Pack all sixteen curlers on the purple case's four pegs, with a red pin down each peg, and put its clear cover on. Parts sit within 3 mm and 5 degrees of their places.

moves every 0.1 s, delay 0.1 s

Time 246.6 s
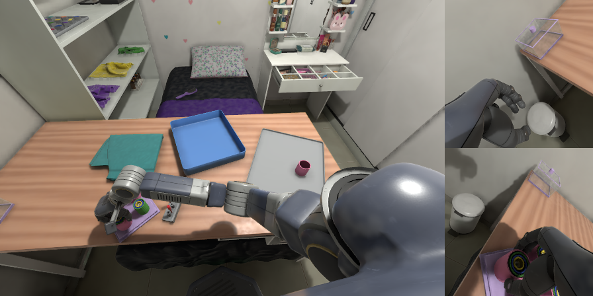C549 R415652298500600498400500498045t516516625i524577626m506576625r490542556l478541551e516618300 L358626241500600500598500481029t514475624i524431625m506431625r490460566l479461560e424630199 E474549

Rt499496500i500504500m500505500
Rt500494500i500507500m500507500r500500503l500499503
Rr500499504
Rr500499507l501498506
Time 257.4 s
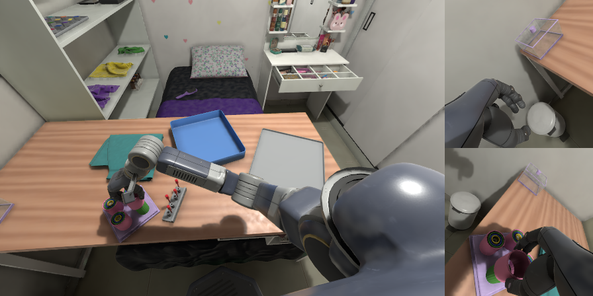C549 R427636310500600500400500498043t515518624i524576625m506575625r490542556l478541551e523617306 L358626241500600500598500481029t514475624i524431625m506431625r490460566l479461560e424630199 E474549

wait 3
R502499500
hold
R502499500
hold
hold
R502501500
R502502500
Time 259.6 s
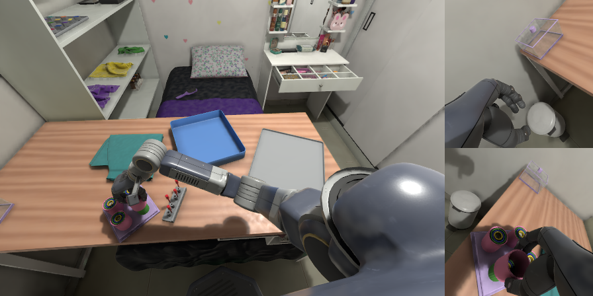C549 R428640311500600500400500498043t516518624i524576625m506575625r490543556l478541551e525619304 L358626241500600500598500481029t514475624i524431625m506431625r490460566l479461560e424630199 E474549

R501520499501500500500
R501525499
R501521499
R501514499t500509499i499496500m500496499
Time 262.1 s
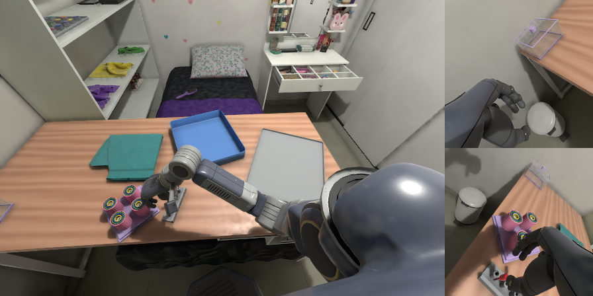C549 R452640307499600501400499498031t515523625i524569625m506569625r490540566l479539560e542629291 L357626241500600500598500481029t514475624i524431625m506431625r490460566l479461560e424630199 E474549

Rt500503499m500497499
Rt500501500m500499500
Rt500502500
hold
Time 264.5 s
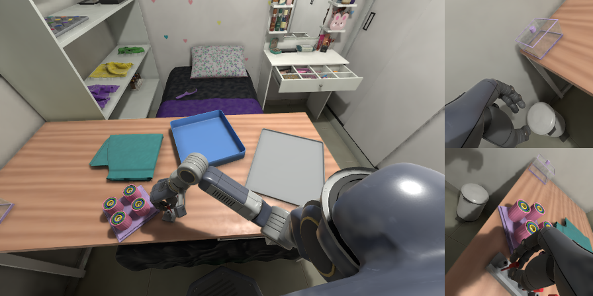C549 R455649308500600500400500498003t515536625i524555626m506553626r490540566l479539560e545632285 L357626241500600500598500481029t514475624i524431625m506431625r490460566l479461560e424630199 E474549

R502493500t501510497m499498498r500500497
R501485500i498493497m499496498r500500497l501500498
R500471499l501501498
R499459500m500497499r500500497l501501498
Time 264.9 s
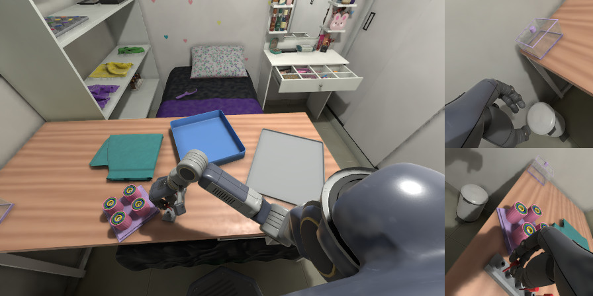C549 R455644308500600500400500498001t514538624i525555626m506554625r490540562l479540556e544631287 L357626241500600500598500481029t514475624i524431625m506431625r490460566l479461560e424630199 E474549

R490457500i498493498r500500497l500500498
R479464500
R464477501r500501498l500500498
R453490502499500501500
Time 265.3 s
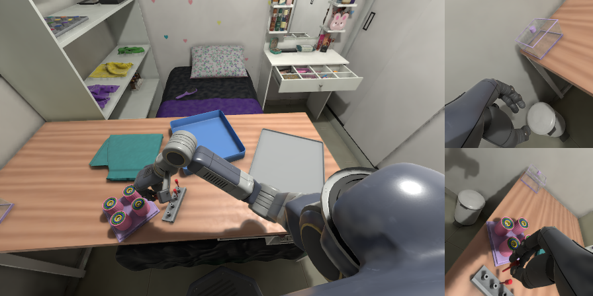C549 R448628309500600501400500498001t514538624i525555626m506554625r490540559l479540554e536624300 L357626241500600500598500481029t514475624i524431625m506431625r490460566l479461560e424630199 E474549

R447497502500500502500e466477517
R446499503t503510497i498491497r500501499l500501498
R446500503501500502500t503511496m500497498
R447501502t503512496m500496498r500501499
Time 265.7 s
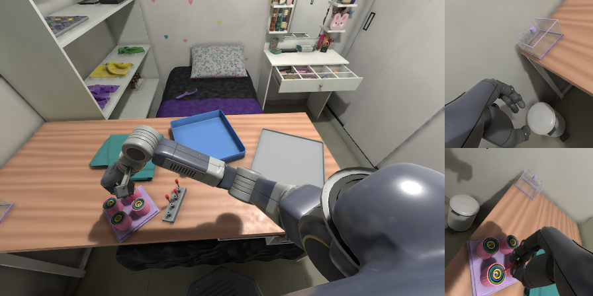C549 R425627310499600500400499498001t514539624i525555626m506554625r490541558l478541552e521613308 L357626241500600500598500481029t514475624i524431625m506431625r490460566l479461560e424630199 E474549

R452505502501500502500i497491496r499501499l500501499
R459509502501500503500m500497499
R474512502r499501499
R490513502
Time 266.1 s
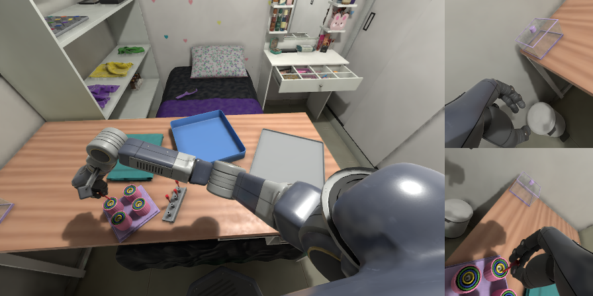C549 R404629310497600500400497497000t514539624i525555626m506553624r490542556l478542551e506604308 L358626241500600500598500481029t514475624i524431625m506431625r490460566l479461560e424630199 E474549

R499510501t503509497i497491497m500498499r500501499
Rt503507498i497492497m500499499
hold
Ri498491497m500499500
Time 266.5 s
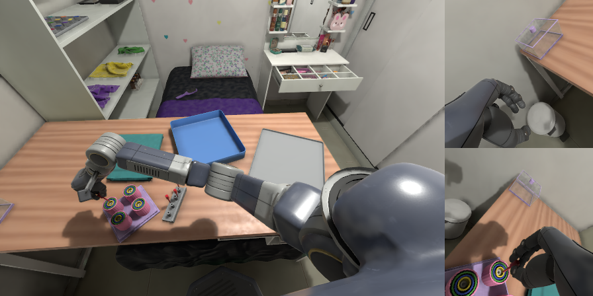C549 R403632311497600501400497498001t514539624i524556626m506553624r490543556l478542551e504604306 L358626241500600500598500481029t514475624i524431625m506431625r490460566l479461560e424630199 E474549

hold
R502500500499500501500
R502501501498500502500
R503502501497500503500
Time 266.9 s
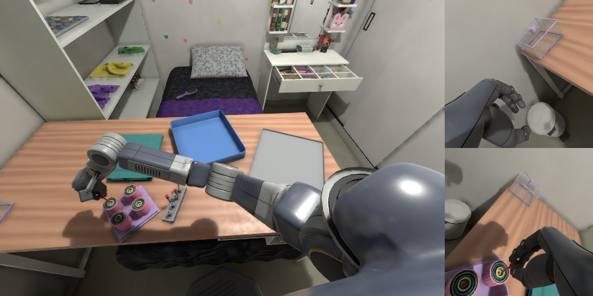C549 R403633311496600500400496498001t514539624i525555626m506553625r490543556l478542551e505605306 L358626241500600500598500481029t514475624i524431625m506431625r490460566l479461560e424630199 E474549

R503503501495500503500
R503502501496500503500t504509498
R503501501498500502500
R502500500499500501500t504509497
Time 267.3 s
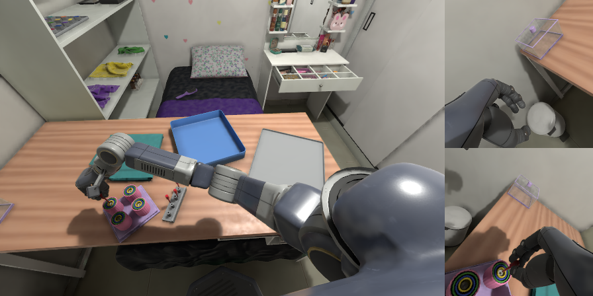C549 R403634311492599494400492498001t514539624i525555626m506553625r490543556l478542551e507607306 L358626241500600500598500481029t514475624i524431625m506431625r490460566l479461560e424630199 E474549

Ri497491496
Rt504509497i497490496m500498499
hold
Rt504510497
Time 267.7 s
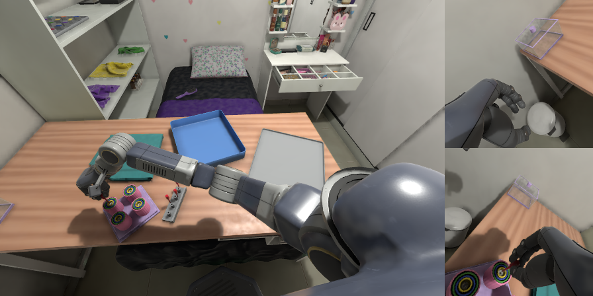C549 R403634311491599494400491498000t515539624i525555626m506553625r490543556l478542551e507607306 L358626241500600500598500481029t514475624i524431625m506431625r490460566l479461560e424630199 E474549

R501503500
R501506500
R502509499t504511496
R502510499
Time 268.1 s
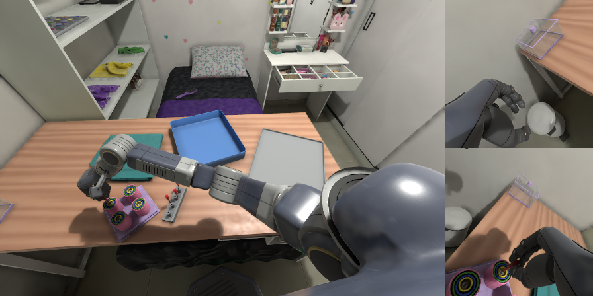C549 R403636311491599494400491498000t515539624i525555626m506553625r490543556l478542551e507608305 L358626241500600500598500481029t514475624i524431625m506431625r490460566l479461560e424630199 E474549

R502514499i496490496
R501516499501500500500i496489496m500498499
R501514499i497490496
R501511499501500500500t503509497i498492497
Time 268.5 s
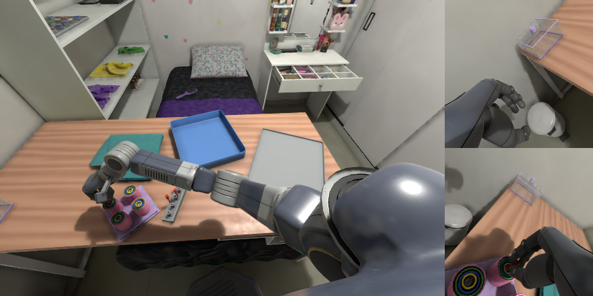C549 R403642311492599495400491498000t515539624i524555626m506553625r490543556l478542551e508610304 L358626241500600500598500481029t514475624i524431625m506431625r490460566l479461560e424630199 E474549

R501507499t501503499i499497499m500499500
R502503499t500499500i500501500m500501500
Rt500498500i500502500m500503500
Rt500497500i500503500m500504500
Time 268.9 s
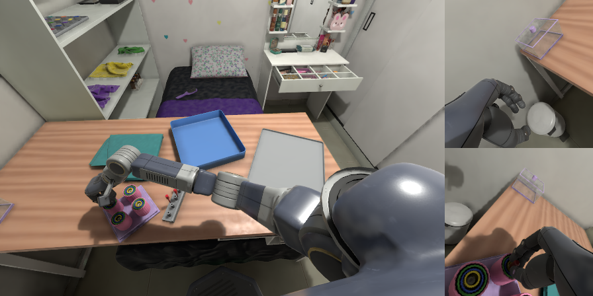C549 R403645311492600495400492498002t515538624i525557626m506553625r490543556l478542551e509611303 L358626241500600500598500481029t514475624i524431625m506431625r490460566l479461560e424630199 E474549

Rt500496500i500503499m500505500
R501498500t500491500i500509499m500512501r500498504l500498504
Ri499508499r500499504l500499503
Ri499506500m500507501r500498507l501498506
